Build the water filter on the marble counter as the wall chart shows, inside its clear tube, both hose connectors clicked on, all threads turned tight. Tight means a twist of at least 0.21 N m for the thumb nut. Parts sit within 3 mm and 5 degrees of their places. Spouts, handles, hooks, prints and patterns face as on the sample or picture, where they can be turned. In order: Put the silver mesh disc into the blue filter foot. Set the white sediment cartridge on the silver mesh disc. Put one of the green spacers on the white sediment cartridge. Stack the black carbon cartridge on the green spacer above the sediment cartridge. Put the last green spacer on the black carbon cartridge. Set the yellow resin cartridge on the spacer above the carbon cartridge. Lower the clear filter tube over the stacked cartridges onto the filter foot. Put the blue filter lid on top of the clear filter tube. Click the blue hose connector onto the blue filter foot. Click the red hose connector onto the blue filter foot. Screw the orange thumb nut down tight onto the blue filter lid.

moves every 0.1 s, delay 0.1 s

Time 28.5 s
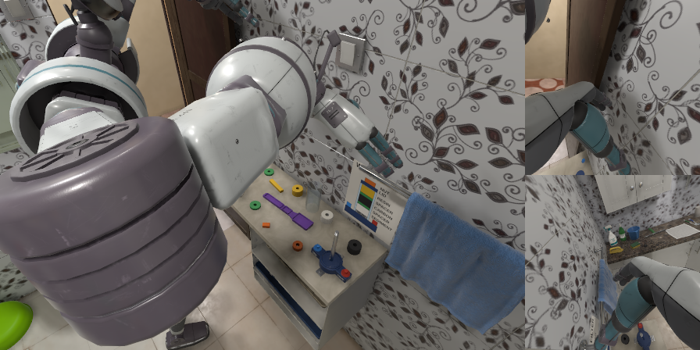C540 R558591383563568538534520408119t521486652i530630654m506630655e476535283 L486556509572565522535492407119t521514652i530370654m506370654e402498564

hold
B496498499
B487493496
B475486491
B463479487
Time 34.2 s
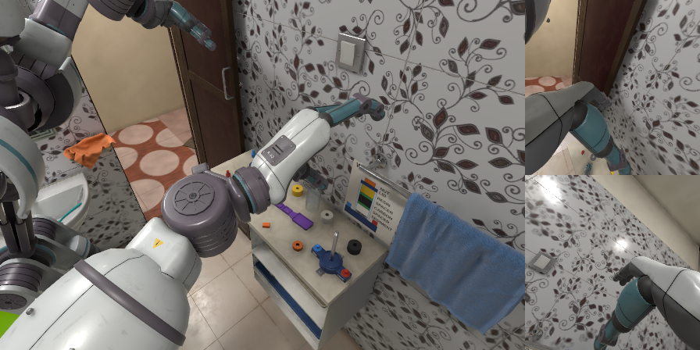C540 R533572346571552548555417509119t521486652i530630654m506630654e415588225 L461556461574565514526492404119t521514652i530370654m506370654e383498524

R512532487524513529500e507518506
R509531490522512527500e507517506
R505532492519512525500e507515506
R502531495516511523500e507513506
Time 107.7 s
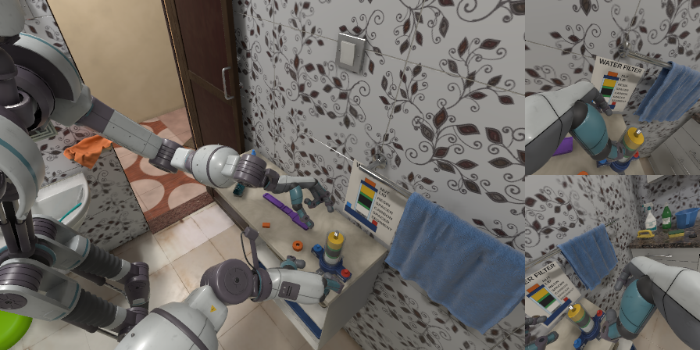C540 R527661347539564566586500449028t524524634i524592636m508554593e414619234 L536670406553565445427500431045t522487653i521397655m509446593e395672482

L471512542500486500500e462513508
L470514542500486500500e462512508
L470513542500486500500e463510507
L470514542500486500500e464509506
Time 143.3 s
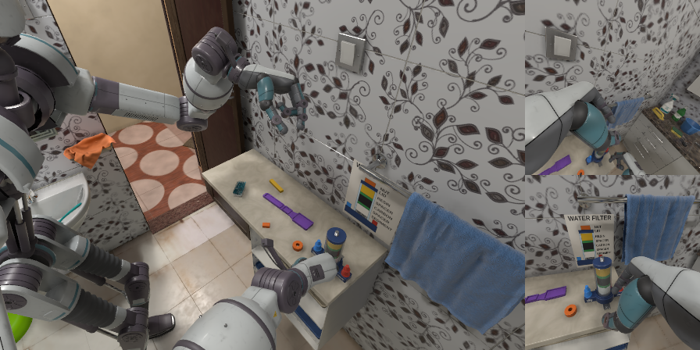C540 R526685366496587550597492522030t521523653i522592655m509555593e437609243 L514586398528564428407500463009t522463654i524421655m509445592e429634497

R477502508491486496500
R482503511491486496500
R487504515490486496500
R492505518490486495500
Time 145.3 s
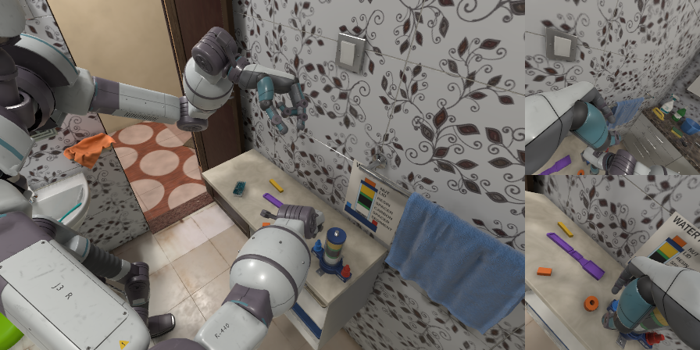C540 R530697396500600500560500580030t521523653i522592655m509555593e467613275 L514586398528564429407500463009t522463654i524421655m509445592e429634497

R488520508
R488519508t500503500i500497500
R489518508t500506500i500494500e499509506
R491516506e499507505
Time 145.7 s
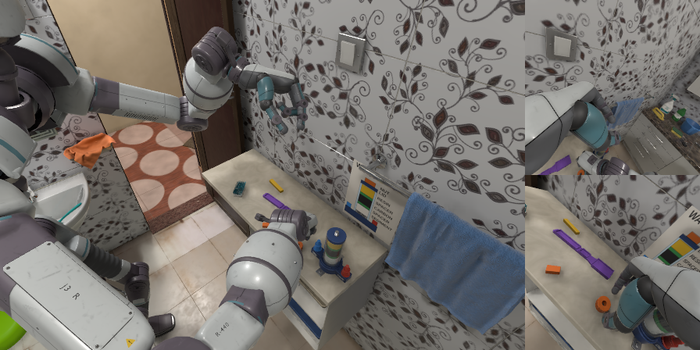C540 R525705400500600500560500580026t521526653i522590655m509555593e466618277 L514586398528564429407500463009t522463654i524421655m509445592e429634497

R495509503t500504500i501494500
Rt500504500i501493500
Ri501494500
Rt500504500i500494500
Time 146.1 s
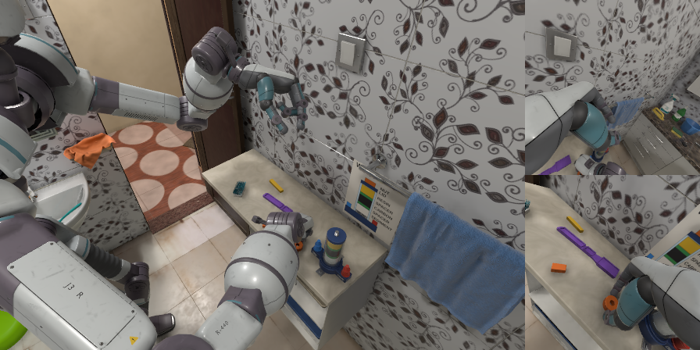C540 R523707401500600500560500580018t521530653i523583655m509555593e466619278 L514586398528564429407500463009t522463654i524421655m509445592e429634497

R500498500t500502500i500496499
R501490500t501508498i501491497m500500497
R501478500500501500500t501514497i502485496m500499496
R503465498500504500500t502517496i503484496
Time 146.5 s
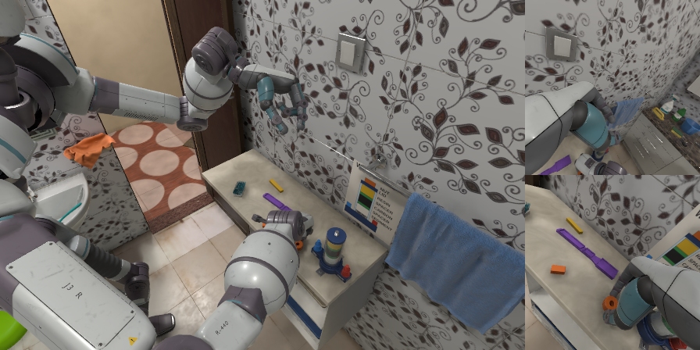C540 R524703401500600500561500580016t521531653i523580655m509555591e466618277 L514586398528564428407500463009t522463654i524421655m509445592e429634497

R506456495500506500500t502517496m500500496e503482491
R508451494500508500500i503484496m500500496e504479492
R509450494500509500500i502484495m500500496e504480493
R511450493500510501500m500500496e503481494
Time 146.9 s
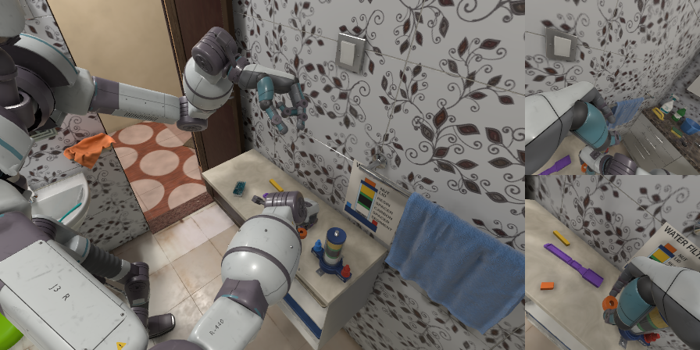C540 R527680398501600501571499571015t521531653i524580655m509554585e467610273 L514586398528564428407500463009t522463654i524421655m509445592e429634497

R512451492499510501500e504481496
R516451491499510500500m500500496e504480496
R521459486500510500500e503482496
R532474480500510500500t502517496m500500496
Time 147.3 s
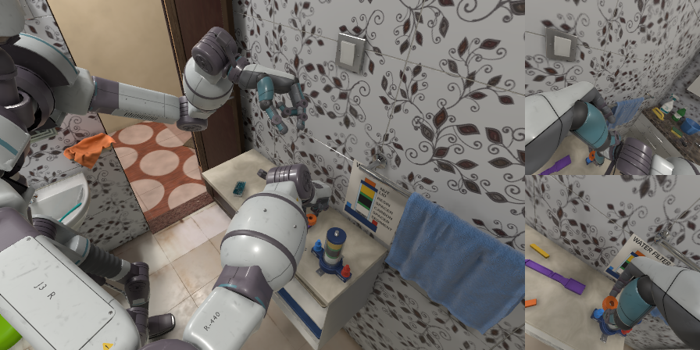C540 R534662394500600500580499560015t521531653i524580655m509554582e468601271 L514586398528564428407500463009t522463654i524421655m509445592e429634497

R539490476500510500500
R535503478500508500500
R527507484500505500500m500501499
R514508492499503500500
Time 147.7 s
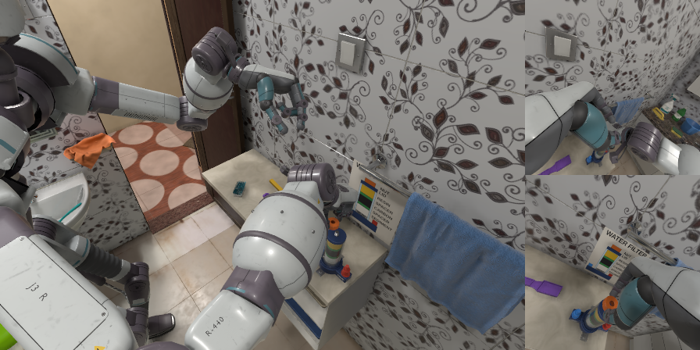C540 R548661384500600500586500551015t521531653i524580655m509555579e468600270 L515587398528564429407500463009t522463654i524421655m509445592e429634497

R504505498
R499502500500500499500
hold
hold
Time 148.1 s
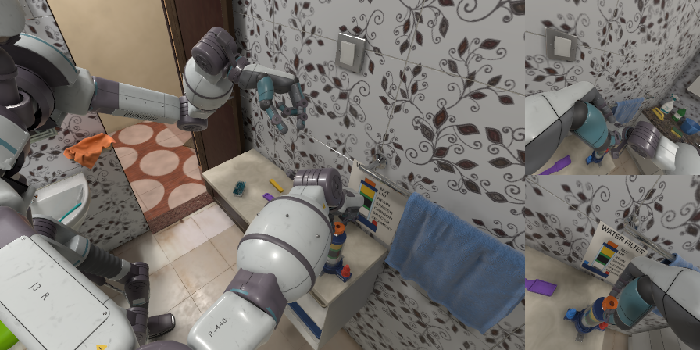C540 R549662383500600500587500550015t521531653i524580655m509555578e468601270 L514586398528564428407500463009t522463654i524421655m509445592e429634497

hold
R500504501
R500507501
R500508501
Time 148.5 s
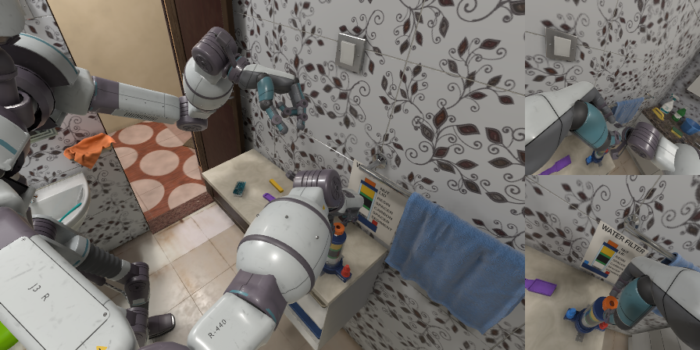C540 R549664383500600500587500550015t521531653i524580655m509555578e468602271 L514586398528564429407500463009t522463654i524421655m509445592e429634497

R501507501
R501507500
R500506499
hold
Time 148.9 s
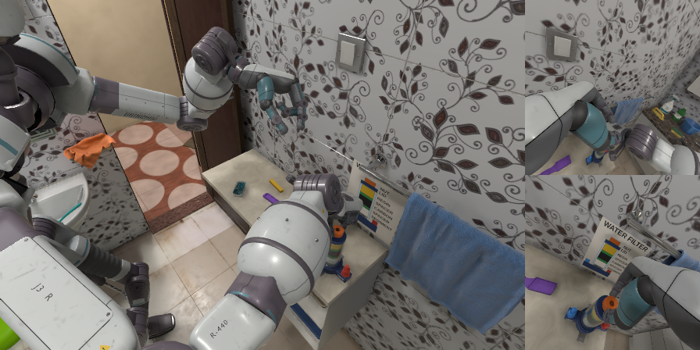C540 R549667384500600500587500550015t521531653i524580655m509555578e468603271 L514586398528564429407500463009t522463654i524421655m509445592e429634497

R500502499
hold
hold
R500501500500503500500e501497500
R499499500500508500500
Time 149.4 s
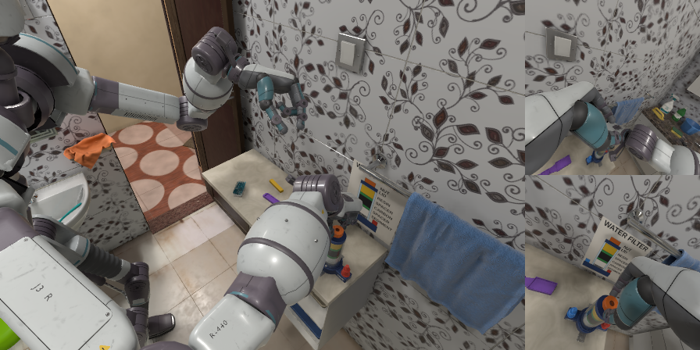C540 R549667384500600500587500548015t521532653i523580655m509555578e468603271 L514586398528564429407500463009t522463654i524421655m509445592e429634497

R499499499500519500500
R499500499500530500500
R500499500500536500500
R500500500499537500500e511509526
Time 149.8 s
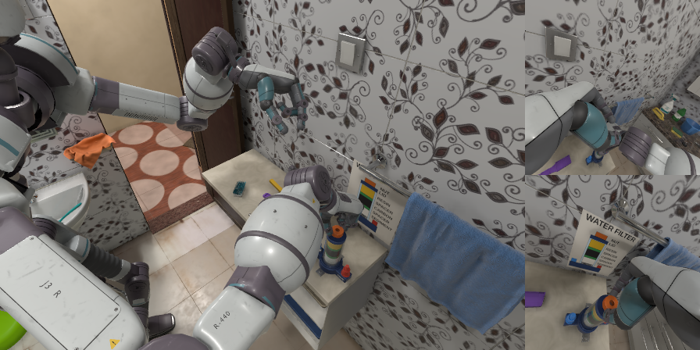C540 R549666383500600501599500511015t522532653i523581655m509555578e470606276 L514586398528564429407500463009t522463654i524421655m509445592e429634497

R499499500499537500500
R499499500499534500500t502512498i502487497
R495501500499519500500t500504499i500496499
R490501498499504500500t500499500i500501500
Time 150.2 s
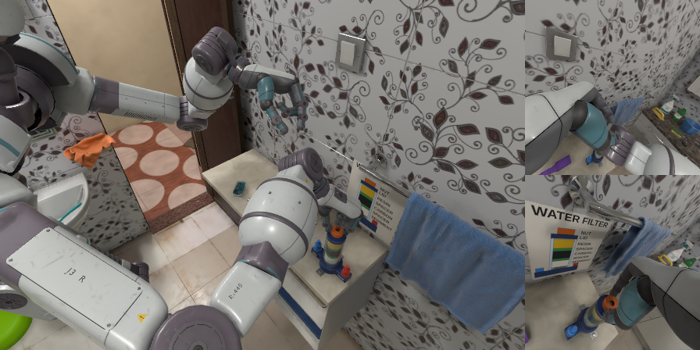C540 R549666383500600501595500468015t522533653i523582655m509555578e474610286 L515587398528564428407500463009t522463654i524421655m509445592e429633497

R483502489499497500500e495497485
R482502481499495500500i500497499e491495476
R504502482500495501500t500497500i501494499e494495483
R529500490500495501500t500496500i500499499e500494498
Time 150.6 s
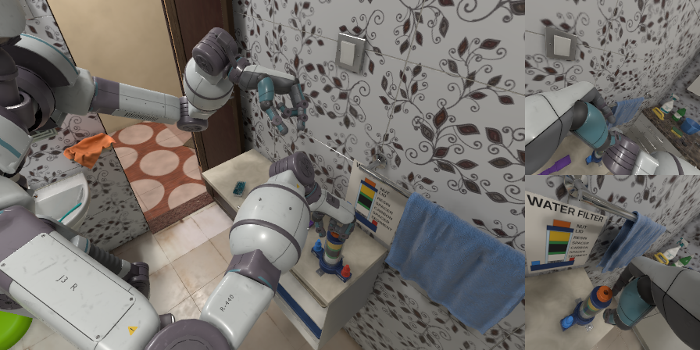C540 R545667377501600500596499473017t522531653i523583655m509555578e471609279 L514586397528564429407500463009t522463654i524421655m509445592e429634497

R527500508500496501500t500495500i500505500m500499505e506497511
R510500526500496500500t500497500i499505500m500498509e509501519
R505501533500495499500m500499511
R508499532500495499500t507506501
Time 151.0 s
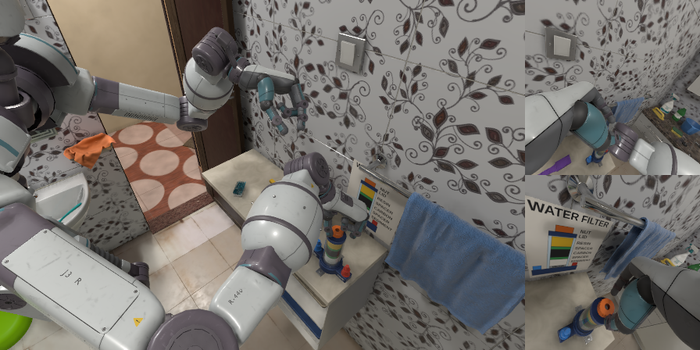C540 R553667386500600500598500481030t520520653i522588655m509554588e475608286 L514586398528564429407500463009t522463654i524421655m509445592e429634497

R490501522500496499500t505510500m500501505
R469501509500496500500t502507500
R475501489500496500500t500501500m500500502e491498479
R493498473501496499500t499499500e489492471
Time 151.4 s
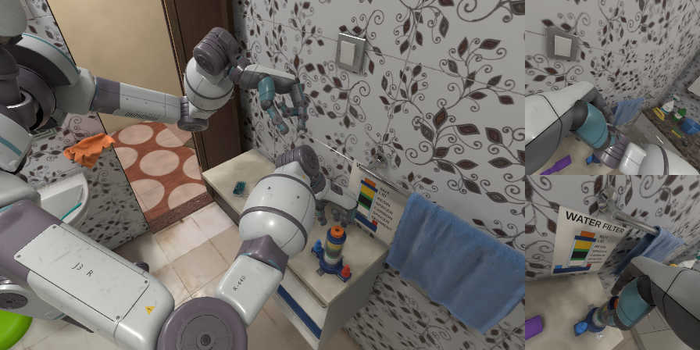C540 R545667389500600499599500486022t523529653i522588655m509554592e474610285 L515587398528564428407499463009t522463654i524421655m509445592e429634497

R497499468501495500500m500500501
R495501468500495501500
R513500480500496501500i500492499
R532499494500496500500
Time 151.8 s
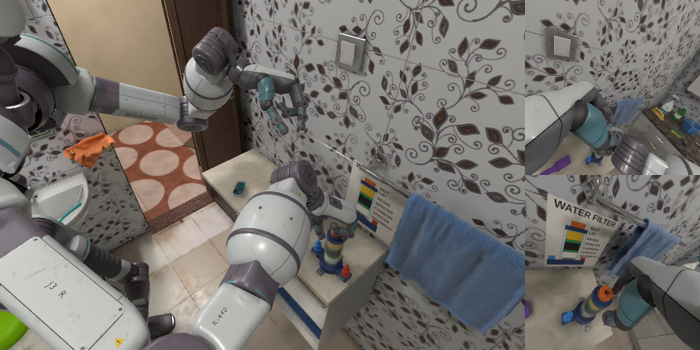C540 R547667377500600500600500493023t522528653i522589655m509554592e469607274 L514586397528564429407500463009t522463654i524421655m509445592e429634497

R524500513500496500500i500499500e509498514
R505501527500495500500i500501500e510500518
R500500534500495500500e511503523
R501500532500496499500t506506500e510504523
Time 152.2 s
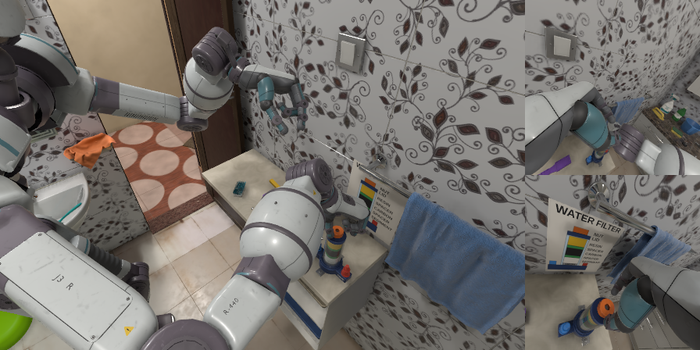C540 R552667385499600500600501500032t517519654i522588655m509554592e473607282 L514586398528564429407500463009t522463654i524421655m509445592e429634497

R485500520500496499500t506511499e502503507
R468501503500496500500t503508499e493501487
R478501484501496500500t500502500e489498476
R498500473501495500500t499499500e488494474
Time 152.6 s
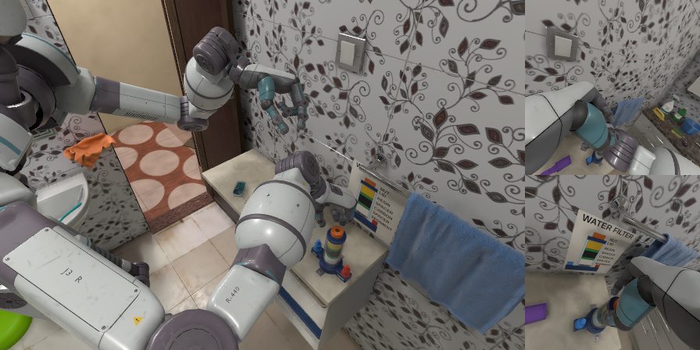C540 R544667388500600500600500506021t523530653i522589655m509554592e472607279 L515587398528564428407500463009t522463654i524421655m509445592e429634497

R503499468500495500500
R502500467500496501500i499494499
R517500483500496501500t499499500i500491499
R533499501500496500500
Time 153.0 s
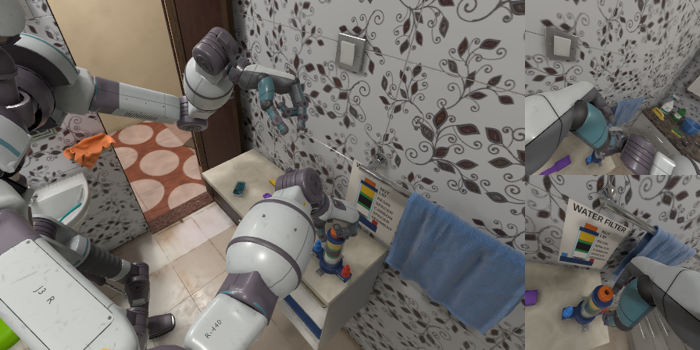C540 R548667376500600500599500513023t522528653i522589654m509554592e467605271 L514586397528564429407500463009t522463654i524421655m509445592e429634497

R521500518500496500500i500499500e511499518
R499501527500496500500i500501500e509501516 L502501502500500500500
R493500532500495499500e510503518
R494500532500495499500t507506500
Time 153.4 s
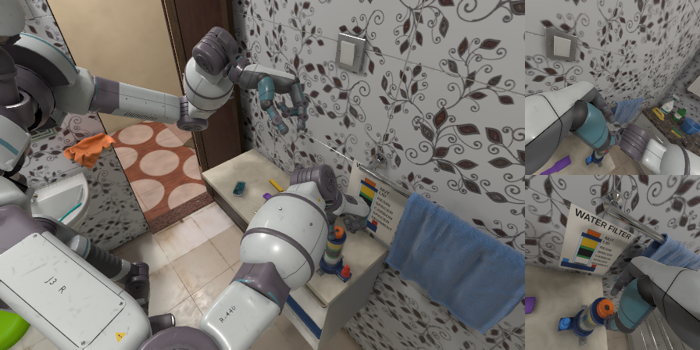C540 R552667386500600500598500520031t517519653i522588654m509554592e471605278 L514586398528564429407500463009t522463654i524421655m509445592e429634497

R482500516500496499500t507511500 L500500501
R468500497500496500500t503508499
R481501480500496500500t500502500
R503499473501496500500t499499500e489492478
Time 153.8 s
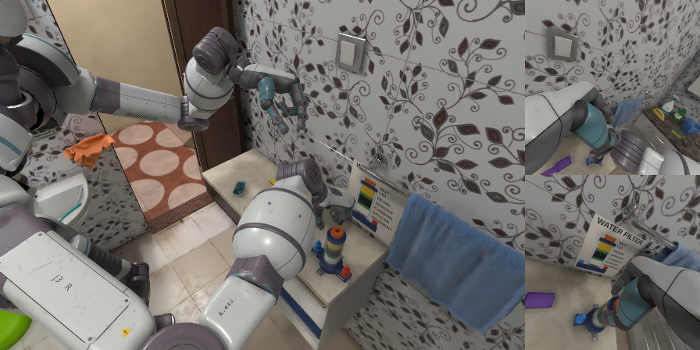C540 R544667387501600499596500527021t523530653i522588654m509554593e469606275 L515586398528564428407500463009t522463654i524421655m509445592e429634497

R510500469501496501500e489489477
R509501468500496501500t499498500
R520502486500496500500t499499500i500491499
R532500507500496500500
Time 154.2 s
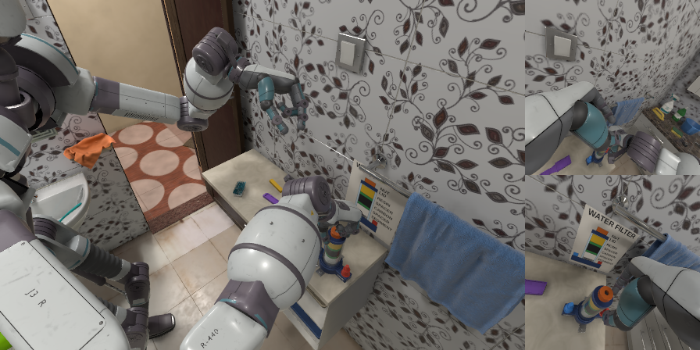C540 R549668376500600500595500533023t522528653i522589654m509554592e466603268 L514586398528564429407500463009t522463654i524421655m509445592e429634497

R517500522500495500500i500499500
R494501526500495500500e508501514
R486500530500496500500i500501500e508501514
R487500531500496499500t508505500e509503517
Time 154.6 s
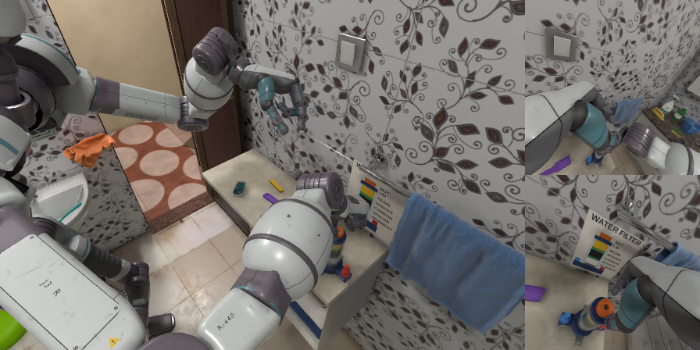C540 R551667386499600500592501539031t516519653i522588654m509554593e470604275 L514586398528564429407500463009t522463654i524421655m509445592e429634497

R478501513500496499500t507511500
R469501491500496500500
R485501477500496500500t500502500
R508499473501496500500t499499500
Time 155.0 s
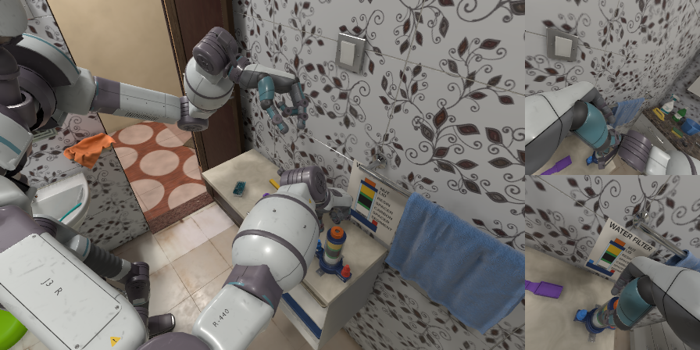C540 R543667386501600499589500545021t523529653i522588654m509554593e468604271 L515586398528564429407500463009t522463654i524421655m509445592e429634497

R516500471501495501500
R515502470500496501500i499495500e491490483
R522502490500496501500t499499500i500492500e503494502
R530500513500496500500i500495500e515500523
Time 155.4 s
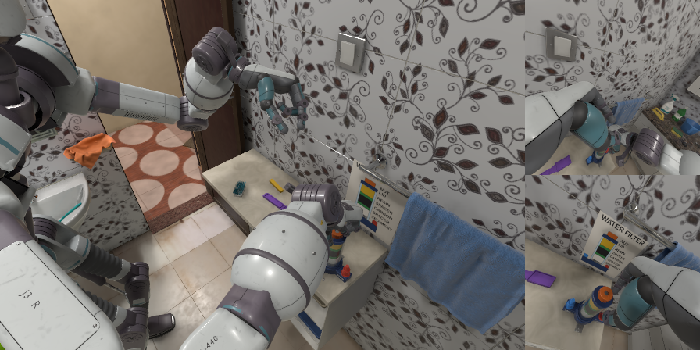C540 R551668377500600500586500551023t522528653i522589655m509554592e466601267 L514586398528564429407500463009t522463654i524421655m509445592e429634497

R512500525499496500500i500499500
R489501525499496500500
R480501526500495499500i500501500
R481500527501495499500t507506500
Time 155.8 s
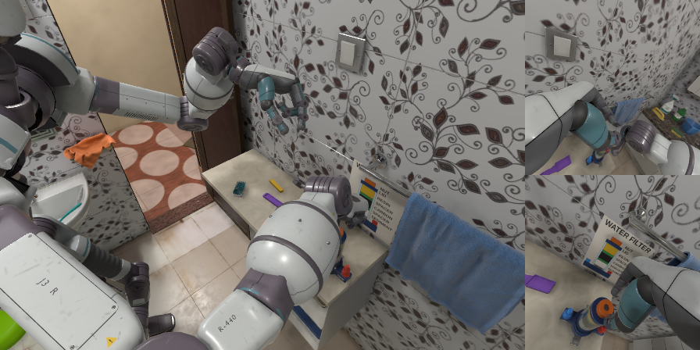C540 R551668386500600499582500557032t516519654i522588655m509554592e470602274 L514586398528564429407500463009t522463654i524421655m509445592e429634497

R476501509501496500500t507511500
R473502486500496500500t504508499e486495475
R494501478500496500500t500502500e490492480
R519498484501496500500t499499500e500494497
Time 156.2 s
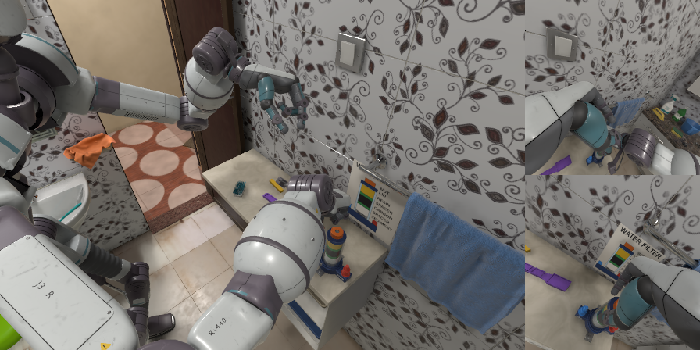C540 R543668386501600500578500562021t523530653i522588655m509554593e467602269 L514586398528564429407500463009t522463654i524421655m509445592e429634497

R521499493t498498500
hold
hold
hold
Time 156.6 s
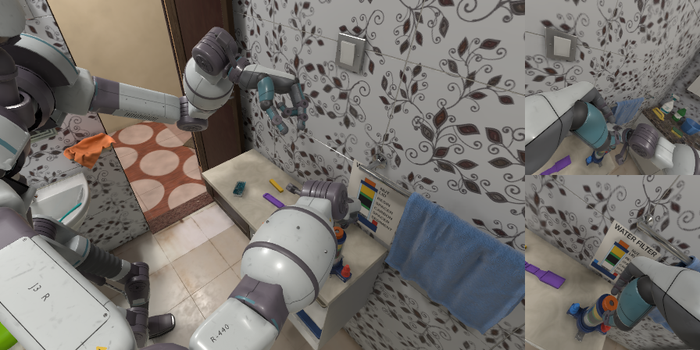C540 R549668384500600500577500564023t521528653i522588655m509554593e468601270 L515587398528564429407500463009t522463654i524421655m509445592e429634497

hold
R500500499
R501501499
hold
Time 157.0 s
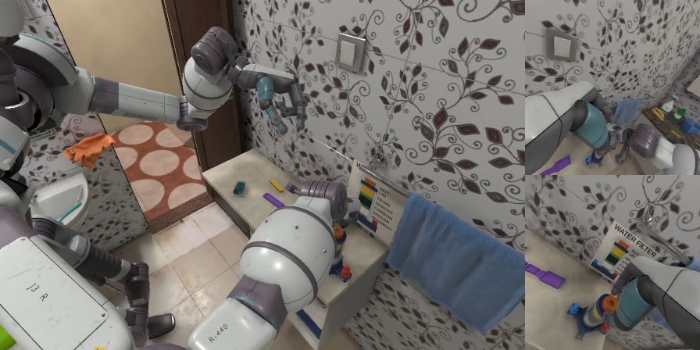C540 R549668383500600500577499564023t521528653i522588655m509554593e467601270 L514586398528564429407500463009t522463654i524421655m509445592e429634497

R500501500
hold
hold
hold
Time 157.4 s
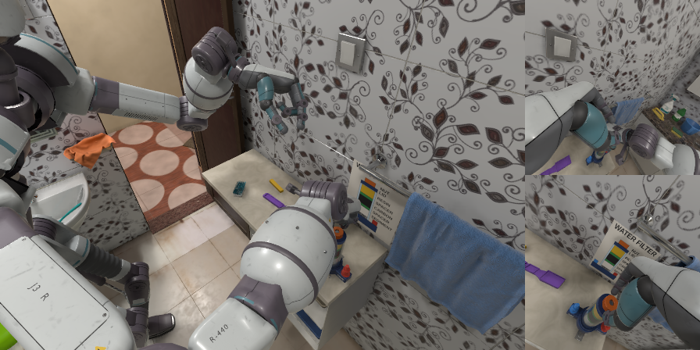C540 R549668383500600500577499564023t521528653i522588655m509554593e467601270 L514586398528564429407500463009t522463654i524421655m509445592e429634497

Rt500504500i500496500
R500500500500502500500t500505500i501494500
Rt500505500
R500500500499503500500t500501500i501494500
R500500500499505500500t500505499i500493499
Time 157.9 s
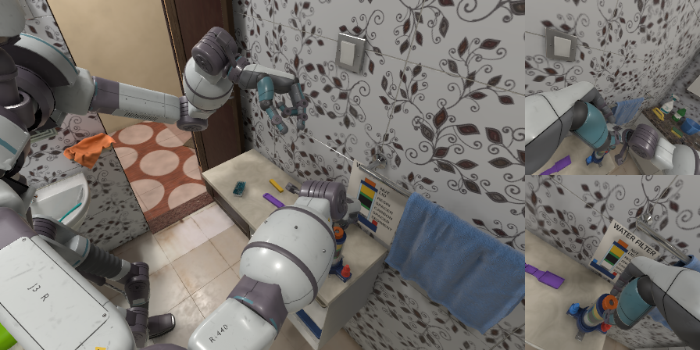C540 R549668383500600500578499562017t521531653i523584655m509554593e468601270 L514586398528564429407500463009t522463654i524421655m509445592e429634497

R500500500500508500500t501517496i502482495m500500497
R500500499500514500500t503528491i505472490m500499496
R500500499500520500500t503531490i505470489
R500500500500525500500t504531490i505469489m500500496
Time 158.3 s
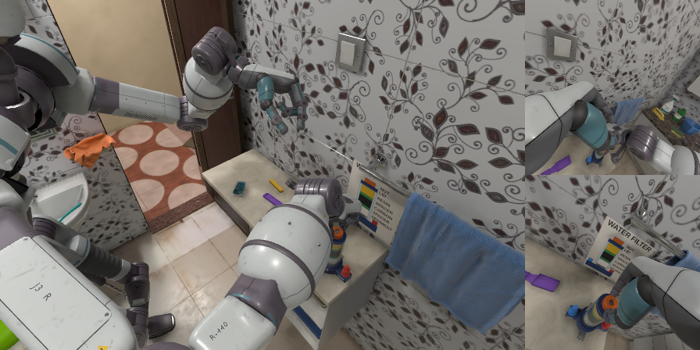C540 R549668383500600500588500548014t521533653i524582655m509554589e468603271 L514586398528564429407500463009t522463654i524421655m509445592e429634497

R500500500500530500500m500500496e506507514
R500500499500534500500t505531490m500500496
R500500499499536500500m500500496
R500500499499537500500e513510530
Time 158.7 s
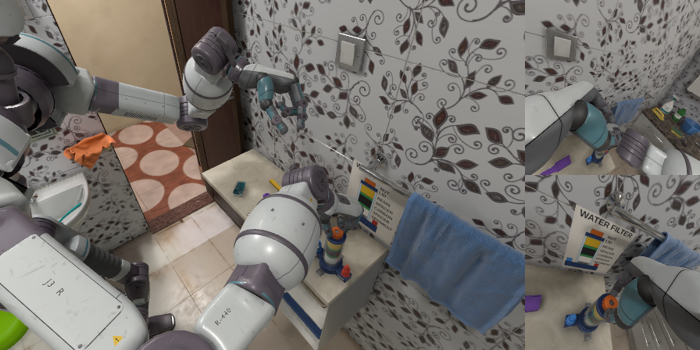C540 R549668383500600501600500503013t520533653i524581655m509554585e471608279 L514586398528564429407500463009t522463654i524421655m509445592e429633497

R500500499499537500500m500500496
R500500499499537500500
R500499499499536500500e511510538
R500500499499534501500t505532489m500501498
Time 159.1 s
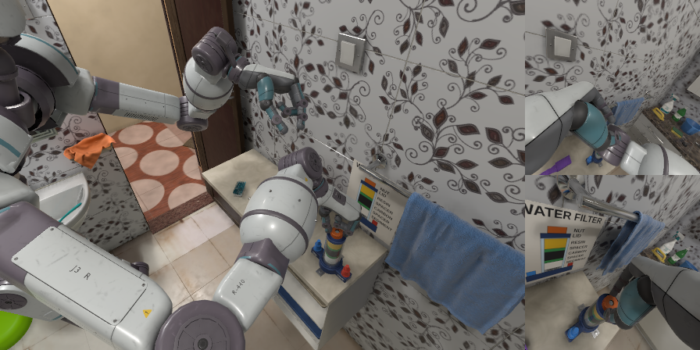C540 R549668383500600501586500450014t521533653i524581655m509554581e476613293 L514586398528564429407500463009t522463654i524421655m509445592e429633497

R500500500499529501500
R500500500498517500500
hold
R500499499499501500500
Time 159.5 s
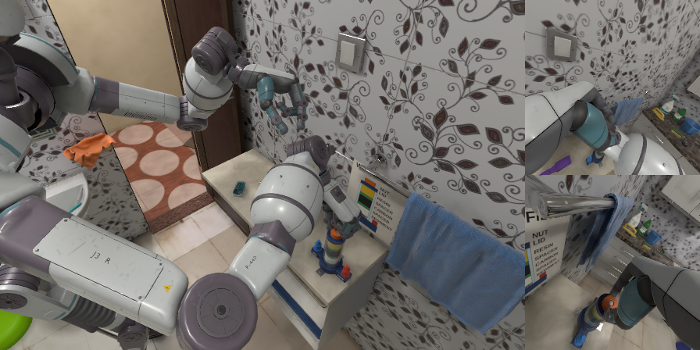C540 R548668383500600500564500423014t520533653i524581655m509555579e478616302 L514586398528564429407500463009t522463654i524421655m509445592e429633497

hold
R500500499500499500500t505524493i503478493m500501500
R500500499500496500500t502508498i501492498
R500500499500494500500t499500500i500501500m500499500
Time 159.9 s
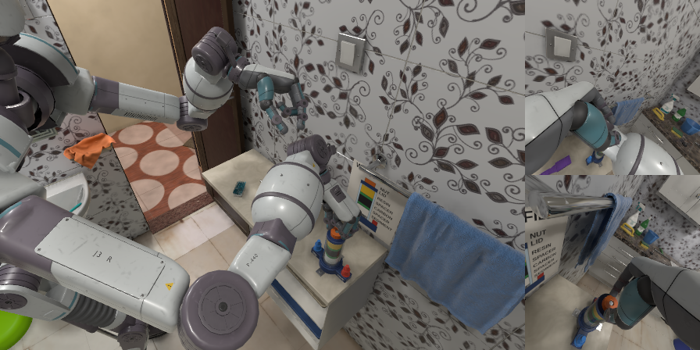C540 R548668383500600500565500424015t521532653i524581655m509555579e478615301 L514586398528564429407500463009t522463654i524421655m509445592e429633497

R500500499500493500500t499500500m500499500e500494492
R500500500500493500500t499500500i500501500
R500500500500494500500
R500501500500492500500t500498500i500503500
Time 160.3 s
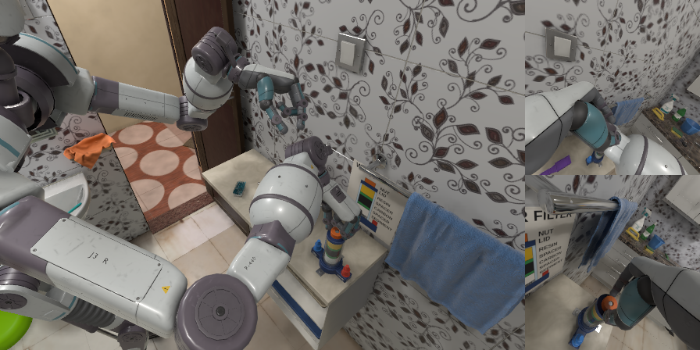C540 R548668383500600500572500430018t521530653i524583655m509554579e478614299 L514586398528564429407500463009t522463654i524421655m509445592e429633497

R500500500500477500500t500495499i499507499m500500504
R500500500500461500500t500494499i498507499m500500507e490487460
R500500499501454500500t501497500i499504500m500500510
R499500499501452500500t501500500
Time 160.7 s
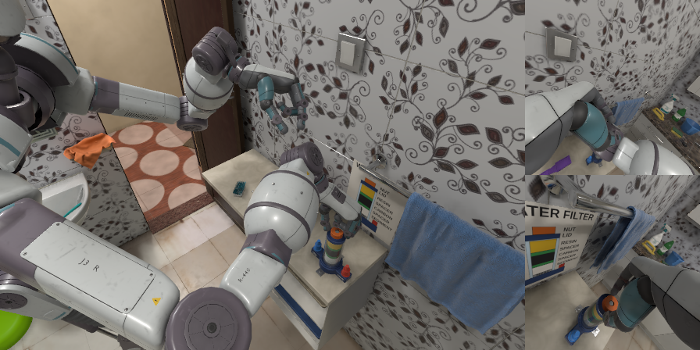C540 R549668383500600498593500465026t521525653i522589654m509554584e474609285 L514586398528564428407500463009t522463654i524421655m509445592e429634497

R499499500501452500500m499500506e485484460
R500499501501453500500m499500504
R500499501502456500500
R500500501502460501500e494483482
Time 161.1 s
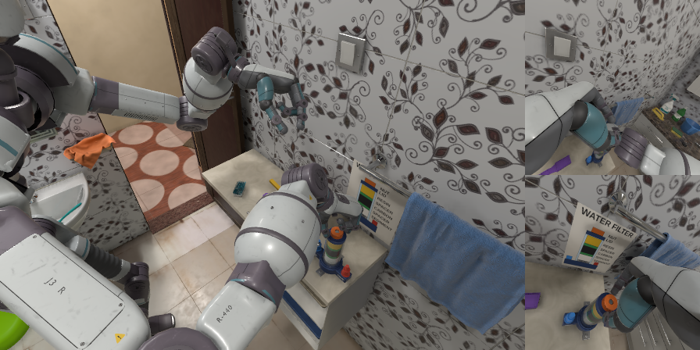C540 R548668383500600498591500541025t521526653i523590655m508554592e468603272 L514586398528564429407500463009t522463654i524421655m509445592e429634497

R501499500502470500500t500502501i500497500
Rt500504501i500495500e499490495
R499501500501498501500t500504500i500495500
R500499501501502501500t500505500i500495500
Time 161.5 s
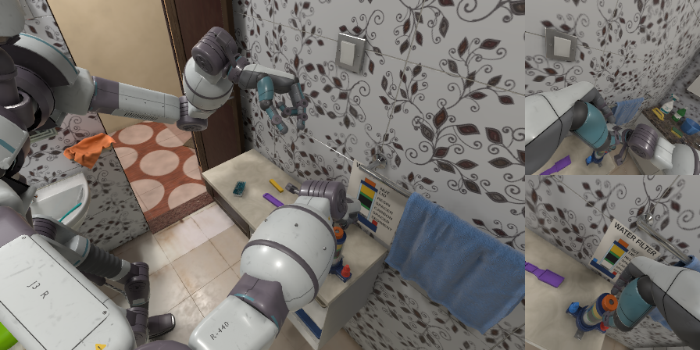C540 R549668383501600499578500563021t522528654i523586655m508554592e468599270 L514586398528564429407500463009t522463654i524421655m509445592e429633497

R499501501501504501500t500505500i500495500
R500500500500507500500i501494500
R500500499500511500500t500500499i500498500
R500500500500516500500t501510497i502489497m500500499
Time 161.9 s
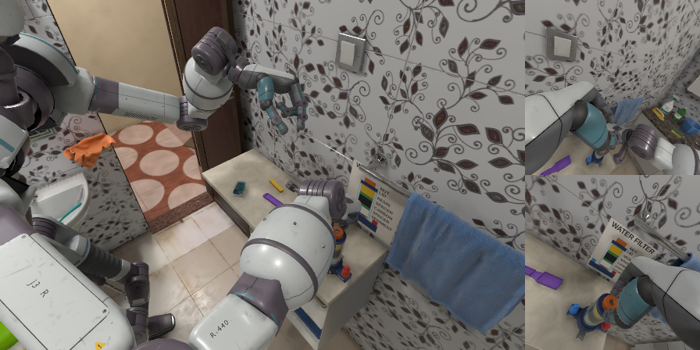C540 R549668383500600500583500556016t522532654i523583655m508554592e468600270 L514586398528564429407500463009t522463654i524421655m509445592e429633497

R500500500500521500500t502522494i503478493m501500496
R500500500500527500500t503531490i505468488
R500500500499532500500i505470489m500500496e508507516
R500499500499535499500t503530490i505469489m500500496
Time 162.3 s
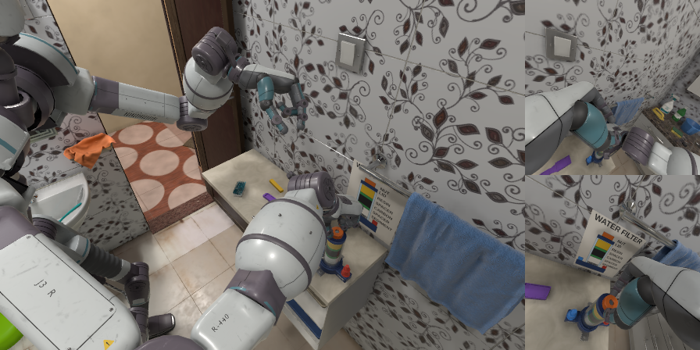C540 R549668383499600501598500518013t522534653i523582655m509554588e470603275 L514586398528564429407500463009t522463654i524421655m509445592e429633497

R500499500499536499500m500500496
R500499500499537500500m500500496e513510531
R501499499499537500500
R501499499499537500500m500500496
